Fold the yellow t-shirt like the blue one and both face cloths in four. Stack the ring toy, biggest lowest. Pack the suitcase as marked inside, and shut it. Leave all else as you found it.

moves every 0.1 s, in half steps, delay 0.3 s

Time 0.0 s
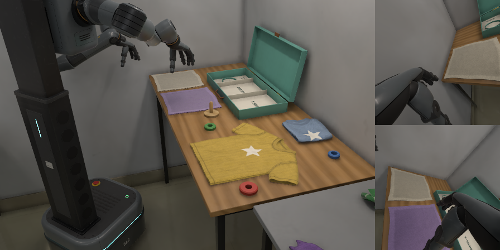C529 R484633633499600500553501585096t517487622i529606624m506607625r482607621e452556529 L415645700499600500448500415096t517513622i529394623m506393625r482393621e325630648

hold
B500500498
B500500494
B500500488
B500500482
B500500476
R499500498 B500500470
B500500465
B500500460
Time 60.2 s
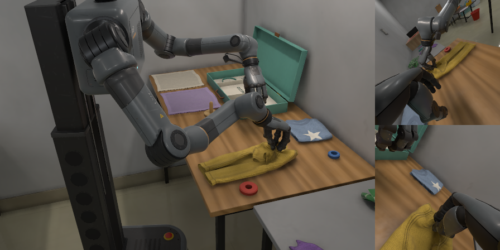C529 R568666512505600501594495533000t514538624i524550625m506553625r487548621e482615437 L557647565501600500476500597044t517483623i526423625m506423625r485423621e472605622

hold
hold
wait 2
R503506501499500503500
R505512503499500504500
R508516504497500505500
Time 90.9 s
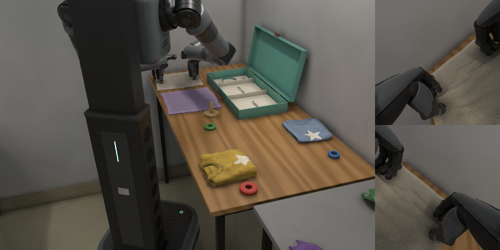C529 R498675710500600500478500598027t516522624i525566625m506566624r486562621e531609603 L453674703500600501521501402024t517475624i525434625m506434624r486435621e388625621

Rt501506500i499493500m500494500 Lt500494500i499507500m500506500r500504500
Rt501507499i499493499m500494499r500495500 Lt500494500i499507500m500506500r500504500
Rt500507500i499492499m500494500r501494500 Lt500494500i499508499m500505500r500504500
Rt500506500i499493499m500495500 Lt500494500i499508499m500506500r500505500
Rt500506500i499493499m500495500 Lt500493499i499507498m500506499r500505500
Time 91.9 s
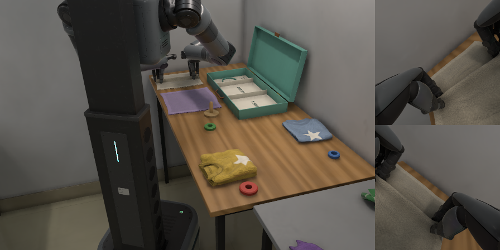C529 R498675710500600500478500598004t516531625i524551625m506553625r487548621e531609603 L453674703500600501521501402004t516468625i524448625m506447626r487448621e388625621

Rt506542479i498476488m500489494 Lt506457478i498525487m500512493
hold
hold
hold
Rt506540479i498475487 Li498526487
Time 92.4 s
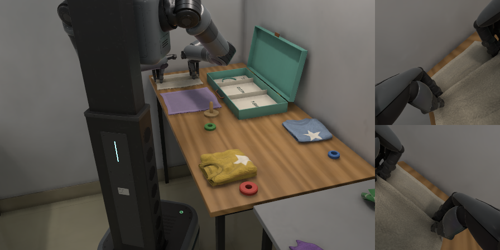C529 R498675710500600500478500598000t516535624i524552625m506551624r487548621e531609603 L453674703500600500521500402001t516465624i524448625m506447625r487452621e388625621

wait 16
R503494501 L498492501
R503480501 L498480501
R501468504 L497468503
R499458504 L497460503
R501454504 L497454503
R499450504 L497452505
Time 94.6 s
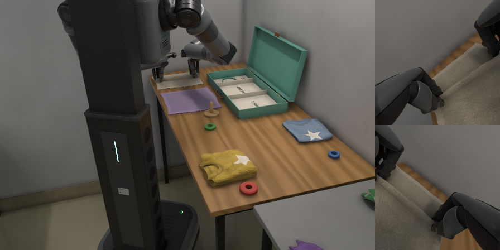C529 R498672710500600500478500598000t516536624i524551625m506551624r487548621e532608603 L453671703500600500521500402001t516465624i524447626m506447625r487452621e388625621

R498450507e514480510 L497450510
R498450511 L498450511
R498452513 L498452511e500492519
R496452514 L496454512e501492521
R496454514 L494454515e503492520
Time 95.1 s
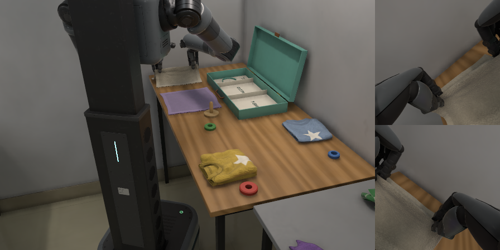C529 R498659712500600500478500598000t516536624i524551625m506551624r487548621e535605604 L452658705500600500521500402001t516465624i524447626m506447625r487452621e388624623

R497458516 L494460515e506492517
R496466514 L496466514e505492515
R498472511 L496472512
R498484507 L496484508
L499494503
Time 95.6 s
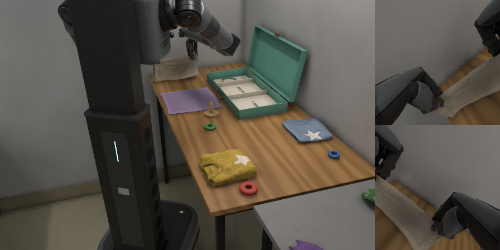C529 R497647716500600500478500598000t516536624i524551625m506551624r487548621e536601608 L451646708500600500521500402001t516465624i524447626m506447625r487452621e389622628

hold
hold
hold
hold
hold
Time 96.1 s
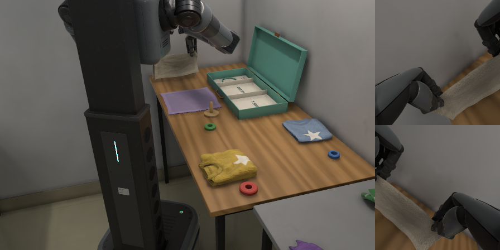C529 R497644717500600500478500598000t516536624i524551625m506551624r487548621e536599610 L451643710500600500521500402001t516465624i524447626m506447625r487452621e390621630

hold
hold
hold
hold
hold
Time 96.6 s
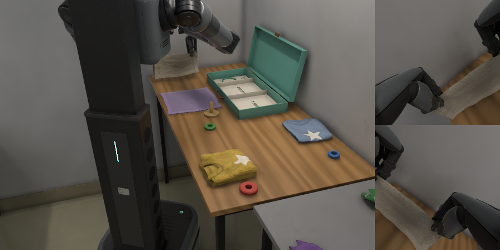C529 R497644717500600500478500598000t516536624i524551625m506551624r487548621e536599610 L451643710500600500521500402001t516465624i524447626m506447625r487452621e390621630

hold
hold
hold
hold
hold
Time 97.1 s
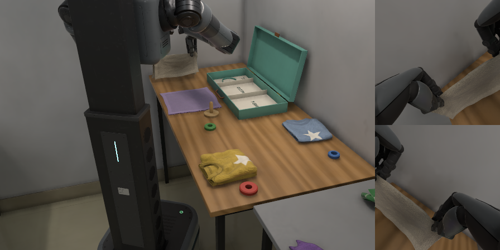C529 R497644717500600500478500598000t516536624i524551625m506551624r487548621e536599610 L451643710500600500521500402001t516465624i524447626m506447625r487452621e390621630

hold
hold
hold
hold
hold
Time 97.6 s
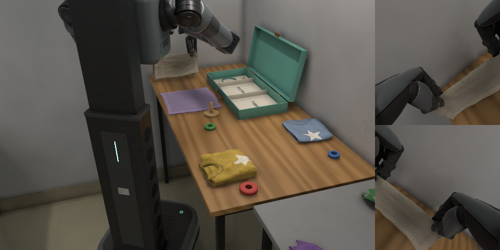C529 R497644717500600500478500598000t516536624i524551625m506551624r487548621e536599610 L451643710500600500521500402001t516465624i524447626m506447625r487452621e390621630

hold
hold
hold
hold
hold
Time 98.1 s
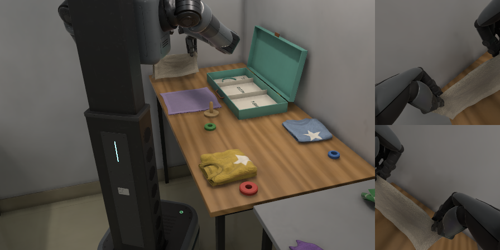C529 R497644717500600500478500598000t516536624i524551625m506551624r487548621e536599610 L451643710500600500521500402001t516465624i524447626m506447625r487452621e390621630

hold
R504504492 L502504493
R506508485 L504508486
R506510481 L504510480
R506512479 L505512477
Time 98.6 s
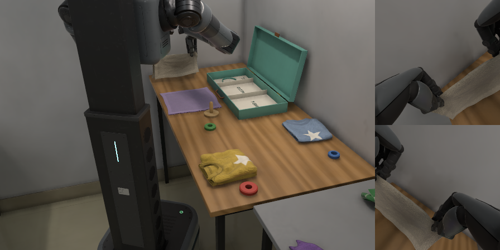C529 R497644717500600500478500598000t516536624i524551625m506551624r487548621e536599610 L451643710500600500521500402001t516465624i524447626m506447625r487452621e390621630

R506514479 L505514477
R507516477 L506516479
R507518477 L507518477
R508520474 L506520473
R508520474 L506520473
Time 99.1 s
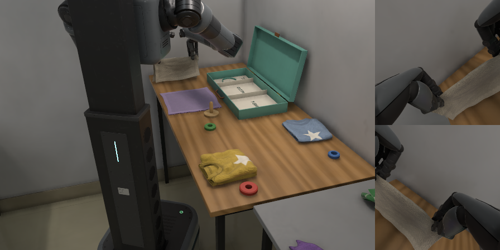C529 R498648712500600500478500598000t516536624i524551625m506551624r487548621e538601606 L453647704500600500521500402001t516465624i524447626m506447625r487452621e389623626

R507522472 L506522473
R507524472 L507524472
R510524473 L506524473
R508524474 L507524472
R507526472 L506524473
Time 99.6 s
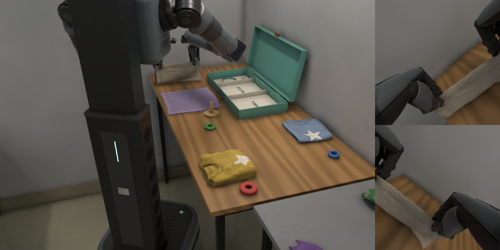C529 R500653705500600500478500598000t516536624i524551625m506551624r487548621e540604599 L454653697500600500521500402001t516465624i524447626m506447625r487452621e388625622

R507528472 L506528473
R508526474 L506528475
R509526476 L506526475e492502490
R507528477 L506524475e487500498
R507524477 L505524477e489500498
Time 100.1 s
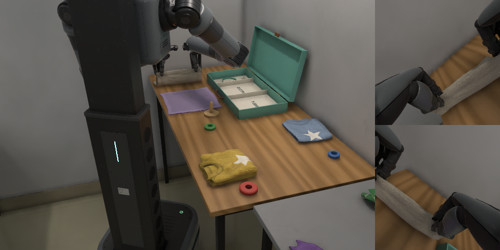C529 R502660697500600500478500598000t516536624i524551625m506551624r487548621e542607592 L456660690500600500521500402001t516465624i524447626m506447625r487452621e388627616

R507524477 L505524477e493502492
R507522478 L505522477e495502491
R506522479 L503522478e491500499
R506518481 L504520480e491500499
R504516482 L503516484e496500495
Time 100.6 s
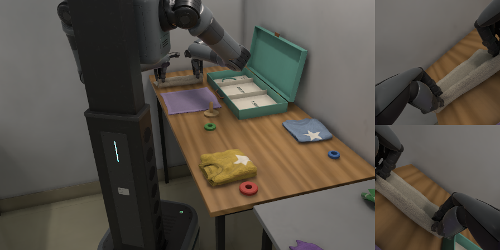C529 R504667691500600500478500598000t516536624i524551625m506551624r487548621e543609585 L458666683500600500521500402001t516465624i524447626m506447625r487452621e385627614

R504514486 L503514484e499502492
R504514486 L504512486e499502492
R504508492 L502508493e499502496
R501502497
hold
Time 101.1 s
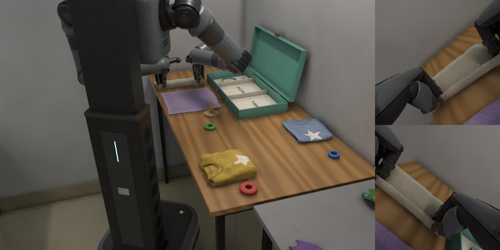C529 R505672686500600500478500598000t516536624i524551625m506551624r487548621e544610581 L459671678500600500521500402001t516465624i524447626m506447625r487452621e384628613

hold
R500490506502500499500 L497490505502498499500
R498478513504500501500 L496478512506498500500
R496470518507500502500 L494472519507500502500
R494470521509500501500 L493470523508500504500
